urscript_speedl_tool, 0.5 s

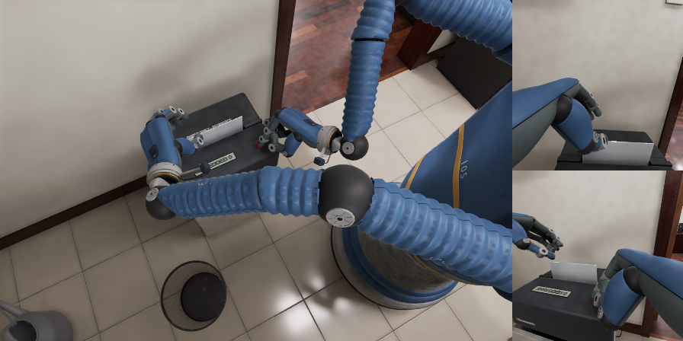R 32 931 518, -64 76 -4, -41 -30 86, 0, tips 36 69 129, 32 76 198, 10 70 120, -18 65 107. L -205 824 506, 30 71 64, 65 35 -68, 53, tips 27 -36 198, 37 -114 199, 7 -115 199, -22 -116 194. Camera 1593, 1 92 40, 100 -1 0

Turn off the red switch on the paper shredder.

speedl(in_tool([-0.011, -0.010, 0.018, 0.00, 0.00, 0.00]), a=5) # right
rq_move(255) # right
set_thumb([0.000, 0.000, 0.000]) # right
set_index([0.000, 0.000, 0.000]) # right
set_middle([0.000, 0.000, 0.000]) # right
set_ring([0.000, 0.000, 0.000]) # right
speedl(in_tool([0.000, 0.000, 0.000, 0.00, 0.00, 0.00]), a=5) # left
rq_move(166) # left
set_thumb([-0.002, 0.000, 0.000]) # left
set_index([0.000, 0.000, 0.000]) # left
set_middle([-0.001, -0.002, 0.000]) # left
set_ring([0.000, 0.000, 0.000]) # left
